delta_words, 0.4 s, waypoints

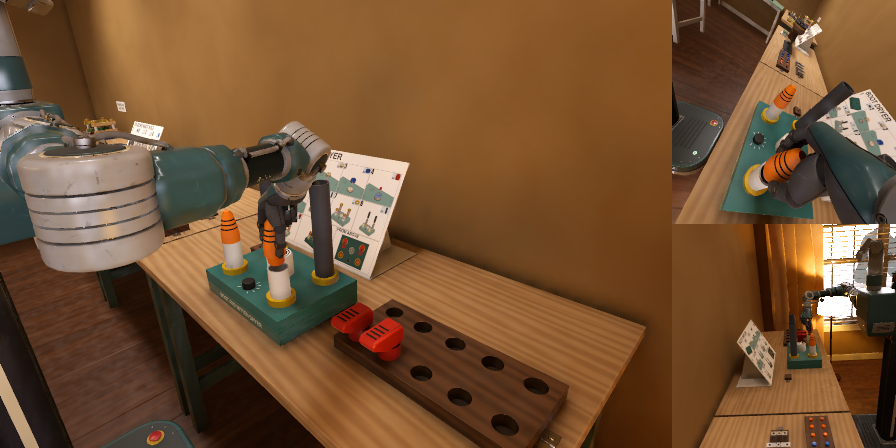R -134 315 687, -6 100 -3, -45 -1 89, 35, tips 15 19 125, 24 69 126, 6 69 126, -10 43 56, -22 41 51. Base. Camera 498, -2 37 93, 100 5 0

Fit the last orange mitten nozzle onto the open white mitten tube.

R right 1 down 8 away 3 tipnear 1 close 15t501516497i499492498m500491497r500500500l501500500 B500500500
